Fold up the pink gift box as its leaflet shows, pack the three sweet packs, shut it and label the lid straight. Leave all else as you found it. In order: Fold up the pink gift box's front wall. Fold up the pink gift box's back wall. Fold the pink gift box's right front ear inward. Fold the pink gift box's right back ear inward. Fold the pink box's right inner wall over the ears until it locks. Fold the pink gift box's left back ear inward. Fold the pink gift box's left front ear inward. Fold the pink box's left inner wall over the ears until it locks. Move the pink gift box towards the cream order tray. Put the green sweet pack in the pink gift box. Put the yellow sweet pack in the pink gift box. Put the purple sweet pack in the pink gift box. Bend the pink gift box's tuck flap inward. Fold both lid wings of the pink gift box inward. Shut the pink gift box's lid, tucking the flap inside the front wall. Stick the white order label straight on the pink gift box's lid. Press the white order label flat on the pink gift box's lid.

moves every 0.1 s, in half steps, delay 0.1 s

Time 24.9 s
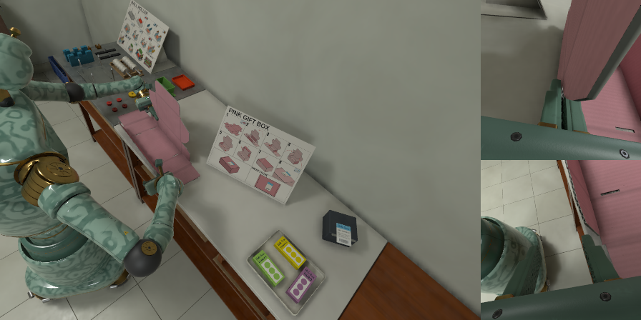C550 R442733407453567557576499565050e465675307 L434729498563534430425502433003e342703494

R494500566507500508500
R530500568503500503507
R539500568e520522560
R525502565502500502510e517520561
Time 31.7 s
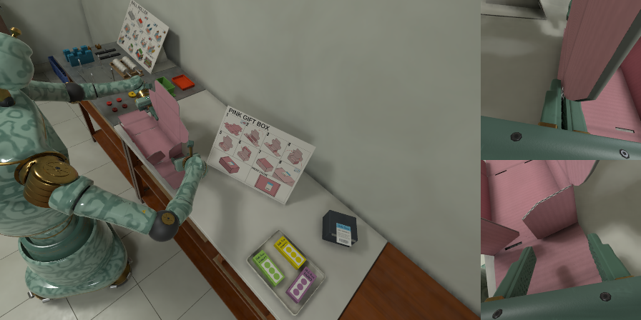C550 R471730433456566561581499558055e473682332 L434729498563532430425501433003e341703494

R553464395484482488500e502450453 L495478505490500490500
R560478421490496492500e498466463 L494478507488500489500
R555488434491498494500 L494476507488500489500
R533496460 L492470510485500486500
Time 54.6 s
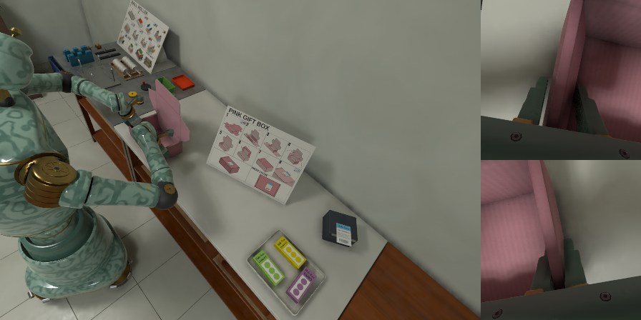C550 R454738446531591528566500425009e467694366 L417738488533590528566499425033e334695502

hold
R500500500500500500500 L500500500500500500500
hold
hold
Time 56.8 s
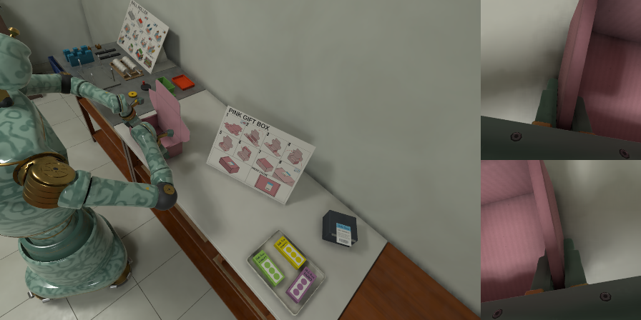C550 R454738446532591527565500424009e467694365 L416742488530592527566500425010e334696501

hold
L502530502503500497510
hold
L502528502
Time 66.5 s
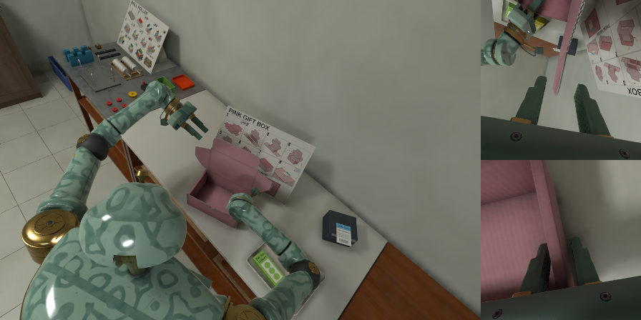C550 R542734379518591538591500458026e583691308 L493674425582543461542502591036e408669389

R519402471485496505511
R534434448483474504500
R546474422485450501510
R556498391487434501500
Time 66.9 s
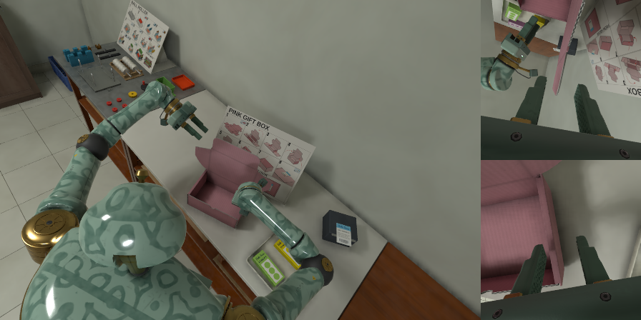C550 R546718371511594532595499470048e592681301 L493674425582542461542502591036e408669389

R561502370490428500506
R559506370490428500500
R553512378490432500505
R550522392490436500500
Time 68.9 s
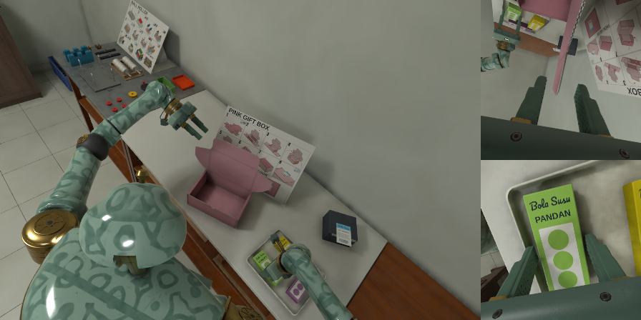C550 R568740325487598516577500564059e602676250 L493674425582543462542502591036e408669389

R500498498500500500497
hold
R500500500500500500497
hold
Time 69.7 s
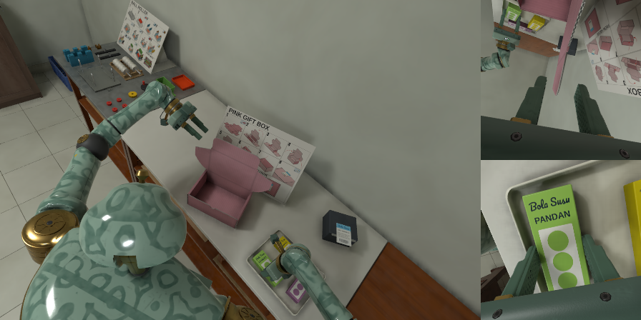C550 R568739325487598516577500564051e602675250 L493674425582543462542502591036e408669389

R500500500500500500497
hold
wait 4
R498496498
hold
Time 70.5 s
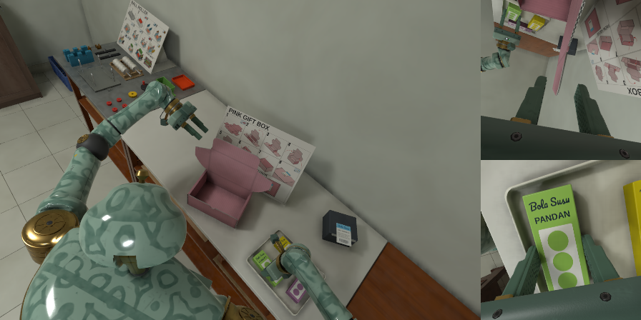C550 R568740325486598516577500564051e602675250 L493674425582543462542502591036e408669389

hold
hold
R500462502500506500500
R500426510500516500500
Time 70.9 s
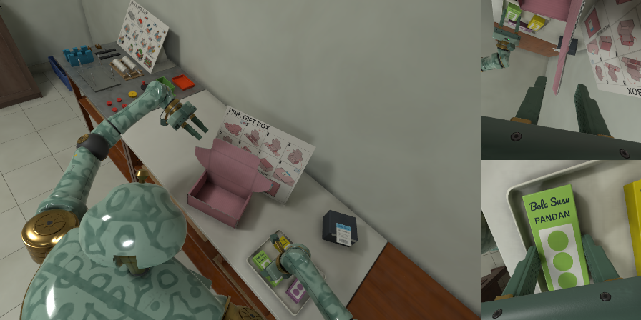C550 R568737325487598516578500563051e603675250 L493674425582543462542502591036e408669389

R495414544500536502500
R487426577499554504500
R485442607499568504500
R484454621499574504500
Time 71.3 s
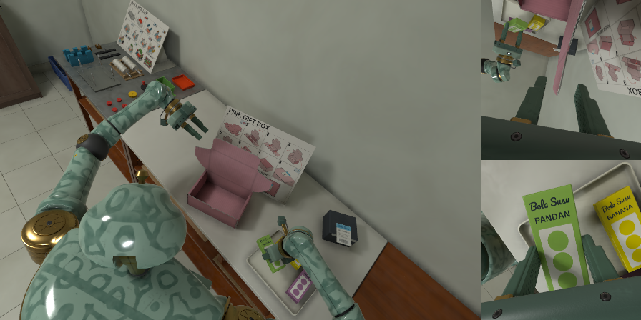C550 R566721339491598519595503532051e603677264 L493674425582543462542502591036e408669389

R489464628501584506500
R490474623501588506500
R473484605501580504500
R446490587501564504500
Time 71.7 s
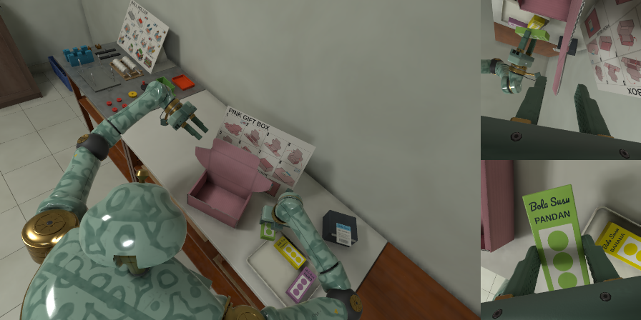C550 R563716364499598522596507473051e598677291 L493674425582543462542502591036e408669389

R413496573502536502500
R383500569502514500500e434504608
R362502570e417506611
R356502571e403500608
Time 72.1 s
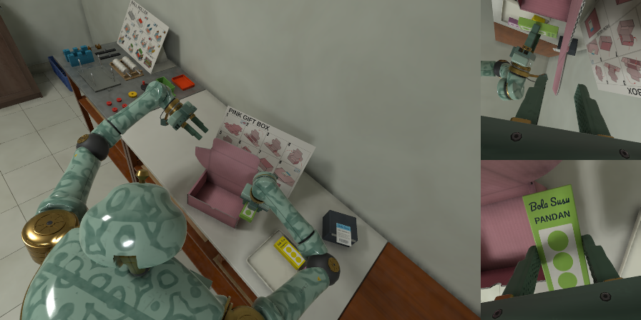C550 R540715380502598522590508458051e585677313 L493674425582543462542502591036e408669389

R365502567e398498594
R376508563
R389524558
R403542553
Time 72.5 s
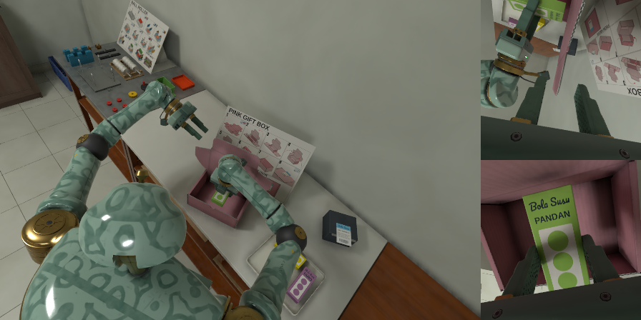C550 R514717394502598522590508458051e563677331 L493674425582543462542502591036e408669389

R442566532
R475584511
R487582505
R480566506
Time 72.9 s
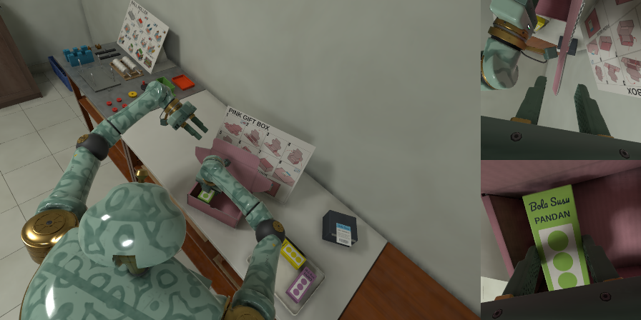C550 R506732398501598522590508458051e553685332 L493674425582543462542502591036e408669389

R483544504
R492528500502500500505
R500514498
hold
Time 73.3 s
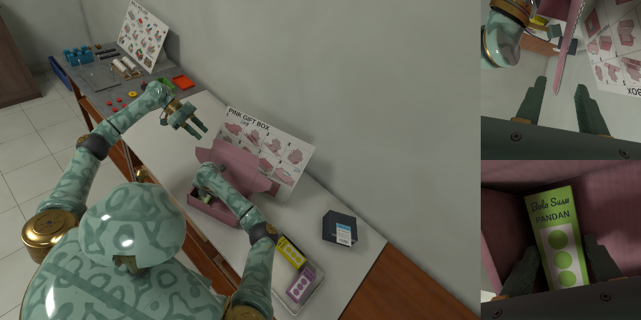C550 R504739399501597523590509458056e550688332 L493674425582543462542502591036e408669389

hold
R500496500
R500482500
R502462498500500500503
R516434491
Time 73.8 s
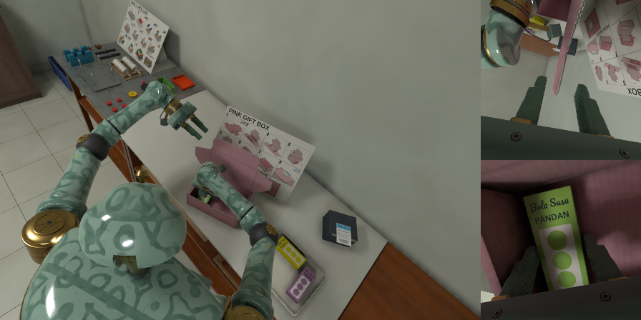C550 R504737399501597523590509458056e551686332 L493674425582543462542502591036e408669389

R534414483498500500504
R559414472
R580430460
R601456448
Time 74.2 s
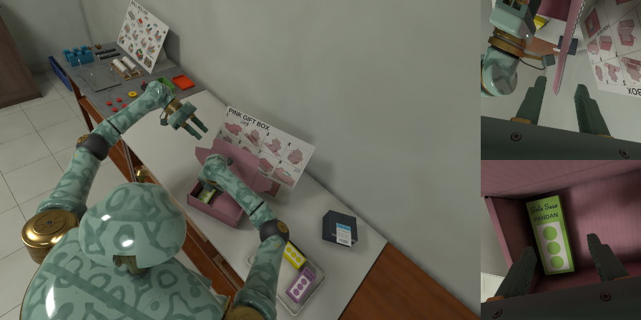C550 R511722396501597523590508458063e559680332 L493674425582542461542502591036e408669389

R616476439e601498432
R628490428
R639494417
R642496412
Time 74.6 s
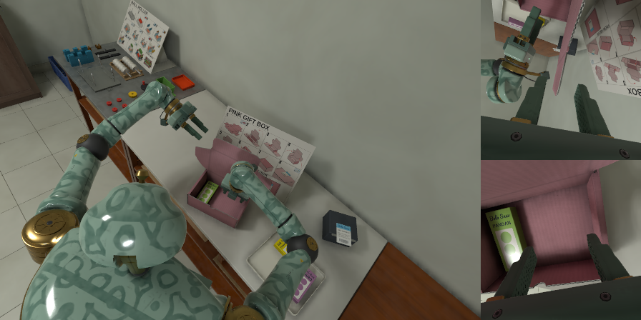C550 R537716382501597523590509458063e585678312 L493674425582543462542502591036e408669389

R636498409498494500500
R628502411498466498500e563510368
R614508416499434496500
R604518418499416494500
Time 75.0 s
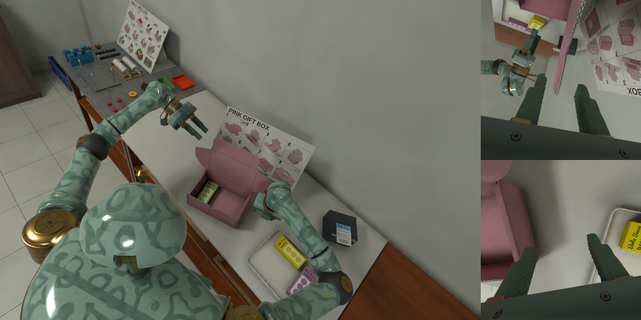C550 R565716364499597523596508473063e599679285 L493674425582543462542502591036e408669389

R593524422499412494500
R581528428501414494500
R570530431501420494500
R563532434501424494500
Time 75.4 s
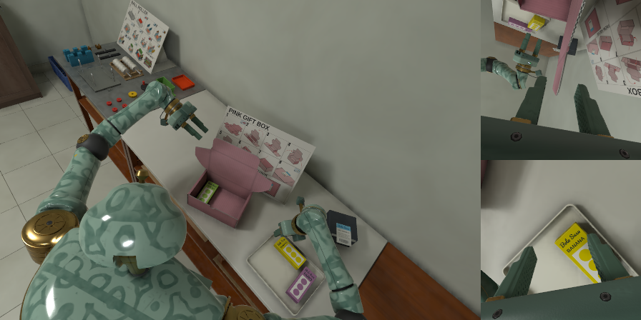C550 R584721348490597520594503534063e603678265 L493674425582543462542502591036e408669389

R554530440501430494500
R532518464501456496500
R511506486
R500500498
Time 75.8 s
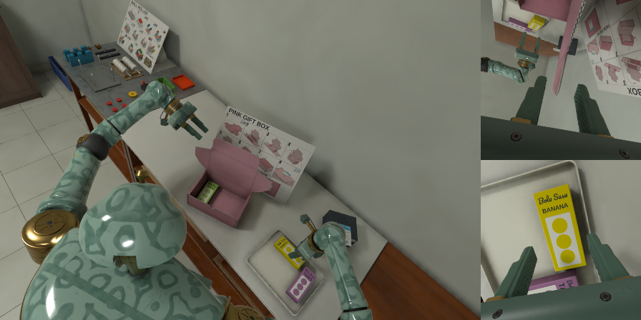C550 R593726339486598516574500567063e603677258 L493674425582543462542502591036e408669389

hold
R498502500500500500497
R495516503
R492532507
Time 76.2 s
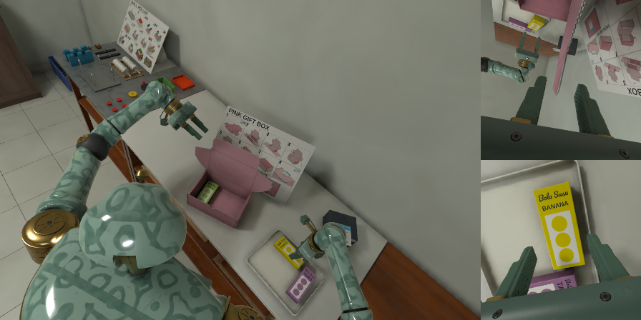C550 R593726338486598515573500568062e603677258 L493674425582543462542502591036e408669389

R490540508
R492538509
R492540507
R492538507500498500500
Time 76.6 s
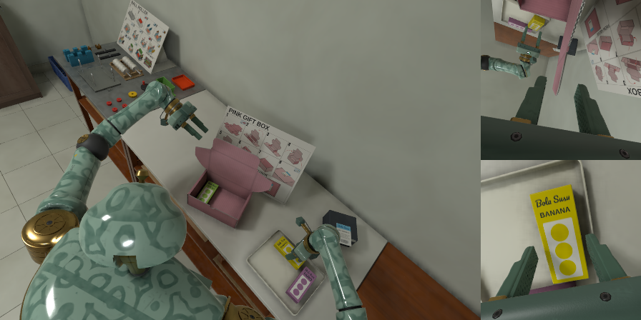C550 R591734340486598515573500568060e602681259 L493674425582543462542502591036e408669389

R495524503
hold
hold
R500498498500500500497
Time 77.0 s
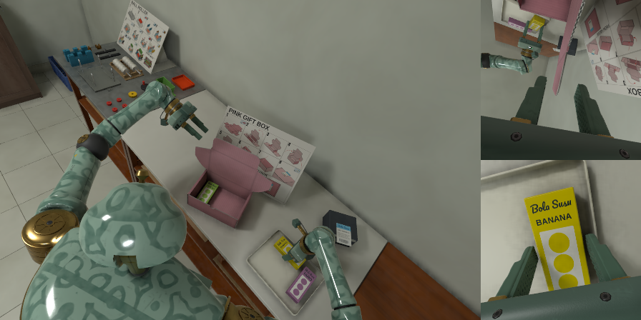C550 R590739341485598515573500569060e601683260 L493674425582543462542502591036e408669389

hold
hold
R498498500500500498497
hold
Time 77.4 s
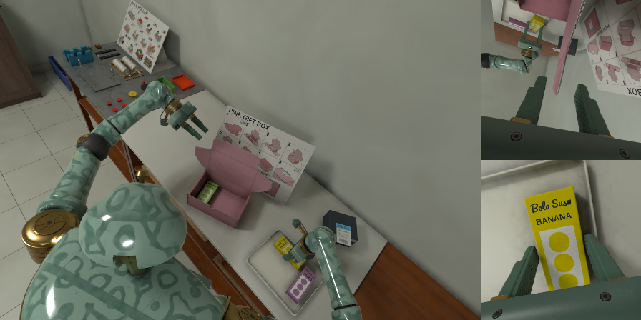C550 R590739341486598515573500569054e601683260 L493674425582543462542502591036e408669389

R500498500500500500497
hold
R500500500500500500497
hold
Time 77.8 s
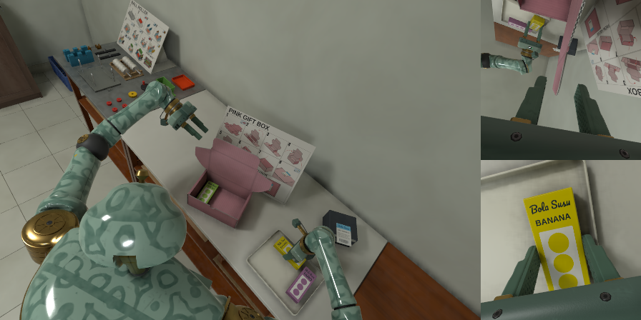C550 R590739341486598515573500569051e601683261 L493674425582543462542502591036e408669389

R498500498500500500497
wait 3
R498462502500508500497
R492424509500520500500
R469410530500542500500
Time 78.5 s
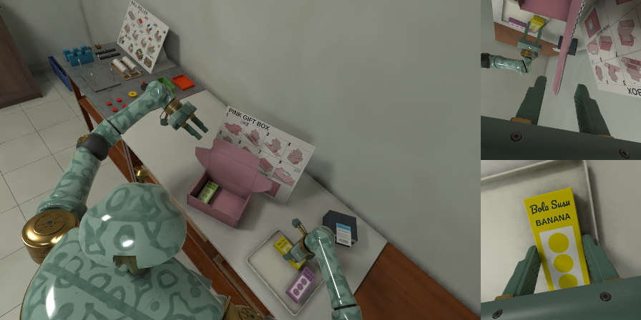C550 R590737341486598515574500567051e602682260 L493674425582543462542502591036e408669389

R443422553500562500500
R425440572498574500500
R420454579498582500500
R422466577500590498500
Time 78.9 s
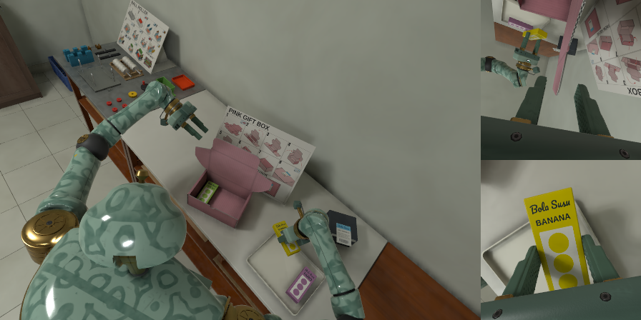C550 R580721351493598519594500534051e602679271 L493674425582543462542502591036e408669389

R429474571500592498500
R422482569502580500500
R408492566502560500500
R390498566502534500500e437494609
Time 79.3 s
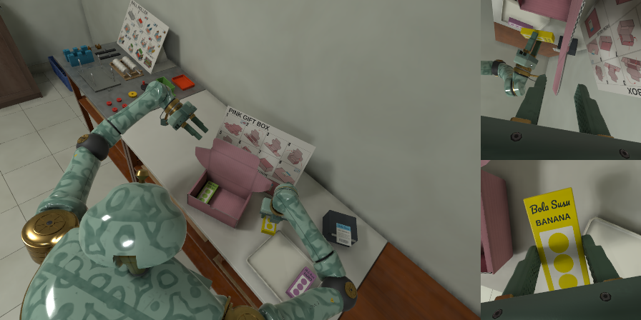C550 R562715368507598519595500468051e594675301 L493674425582543462542502591036e408669389

R377498567e423500608
R375500567e417500599
R382504562e413500588
R391520558e411512573
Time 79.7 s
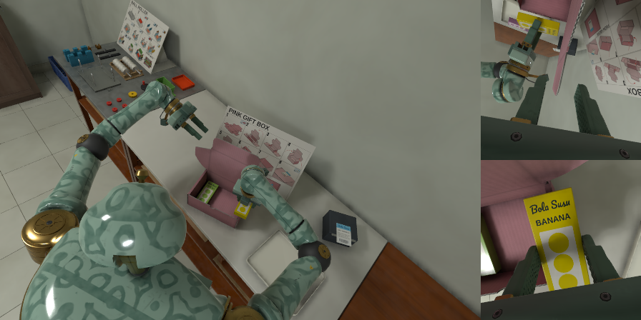C550 R537716383509598518591499458051e577675322 L493674425582543462542502591036e408669389

R409542554
R444568533
R477584511
R489580504
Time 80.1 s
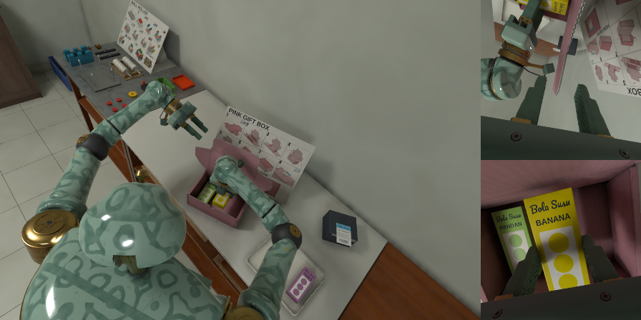C550 R521726392509598518591499458051e564682329 L493674425582543462542502591036e408669389

R485564505
R485544505
R494528501500502500505
R500514498
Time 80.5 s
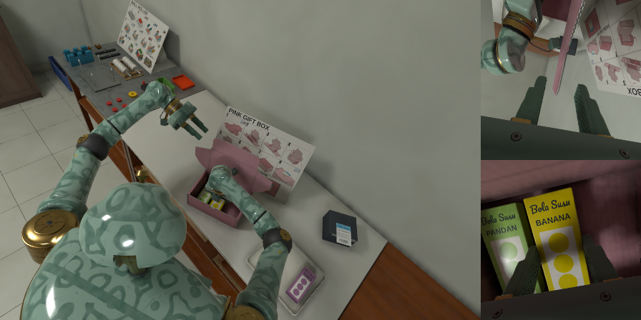C550 R518738393509598519591500458051e560688328 L493674425582543462542502591036e408669389

hold
hold
R500496498
R500480498
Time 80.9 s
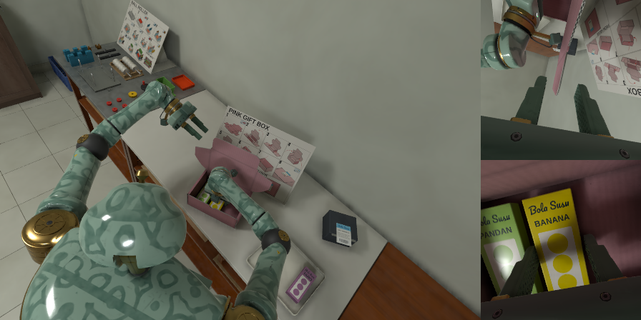C550 R518739393509598518591500458056e560688328 L493674425582543462542502591036e408669389

R500458498500500500504
R502428498
R511408494500500500503
R541412480
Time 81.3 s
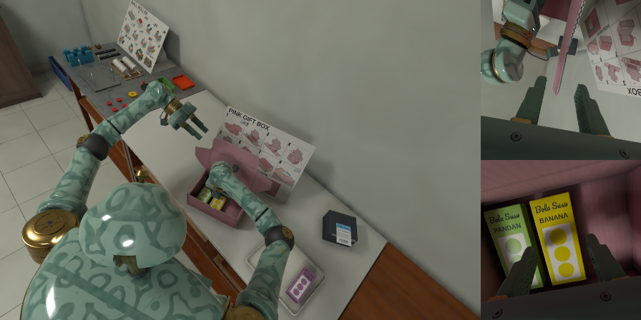C550 R519726393509598519591500458063e563681329 L493674425582543462542502591036e408669389

R572434462
R595460439e586484441
R606480419
R612492397
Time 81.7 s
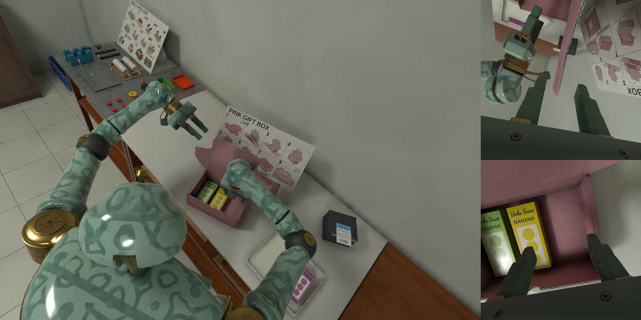C550 R537716381509598520591500458063e580676318 L493674425582543461542502591036e408669389

R618496382
R617498376498506500500e590498358
R615502374498512500500
R611508373498520500500
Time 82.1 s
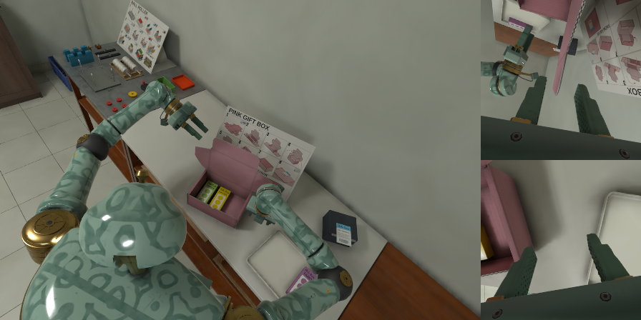C550 R561716357510598520589500454063e599675290 L493674425582543461542502591036e408669389

R604514377498526502500
R596520380498528502500
R589524384498528500500
R579526390498526500500
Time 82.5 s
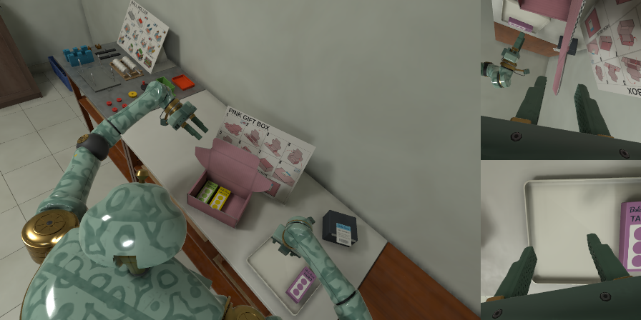C550 R579719335512598518580501441063e604671265 L493674425582543462542502591036e408669389

R572528393498524500500
R564528401498520500500
R556526410498518500500
R535516444500512500500
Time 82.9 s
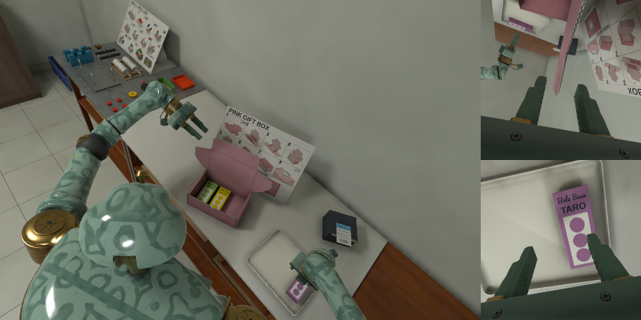C550 R595726312515598514569500427063e600657234 L493674425582543462542502591036e408669389

R513504478
hold
hold
hold
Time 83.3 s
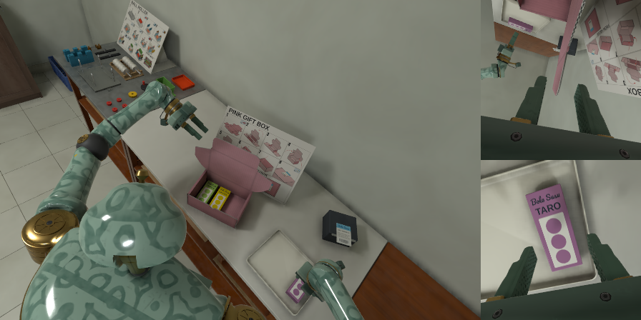C550 R597726309515598514567500426063e599655232 L493674425582543462542502591036e408669389

hold
R498514508500492500497
R501530516500484500500
R503540515
R505542507500496500500
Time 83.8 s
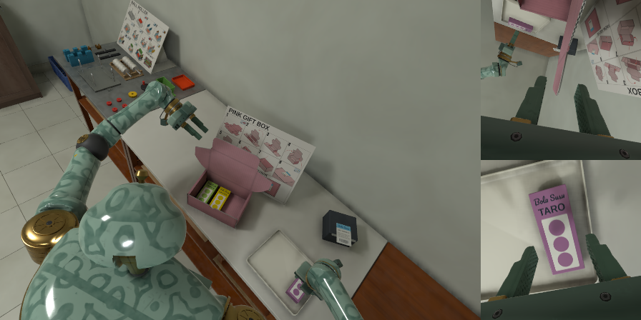C550 R597730311514598515572500431060e600657235 L493674425582543462542502591036e408669389

R505542505
R503538505
R503524503
hold
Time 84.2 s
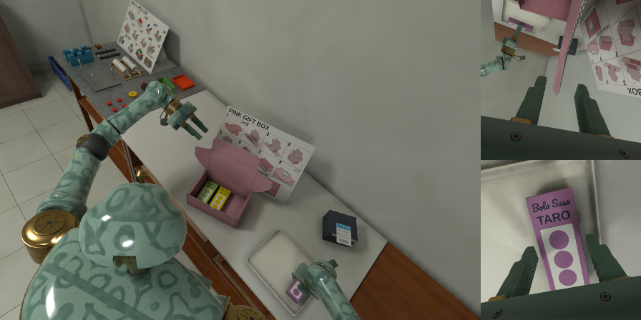C550 R598739313514598515572500431060e601660237 L493674425582543462542502591036e408669389

hold
R498498498500500500497
hold
R500498500500500500497
